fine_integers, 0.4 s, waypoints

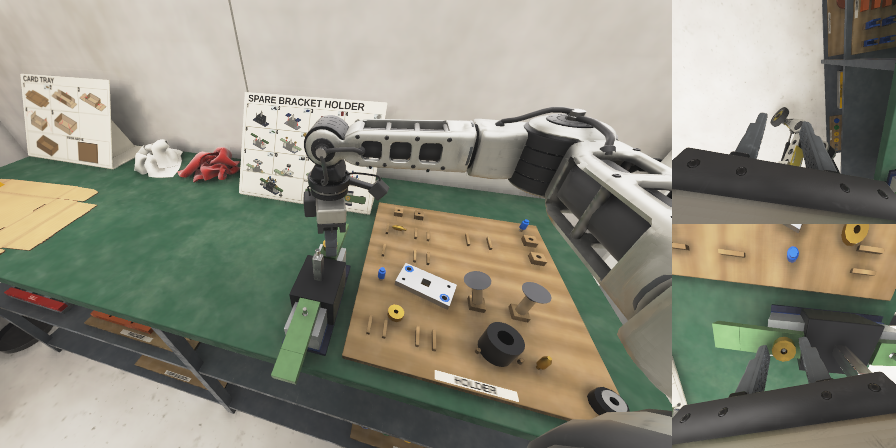R 475 -147 898, 0 0 -100, -96 27 0, 39. L 287 443 979, 0 0 -100, 53 -85 0, 44. Base. Head -20 40. Camera 120 -29 1261, 72 -26 -65, -34 -94 0
47523,-14669,89820,-19005,25004,-12,3937,28699,44287,97883,30173,8703,-57,4359,0,0,0,-3497,7012

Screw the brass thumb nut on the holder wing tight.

47509,-14659,89811,-27504,15170,4,3937,28696,44287,97878,30173,8704,-57,4359,-1,-4,-1,-3494,7011
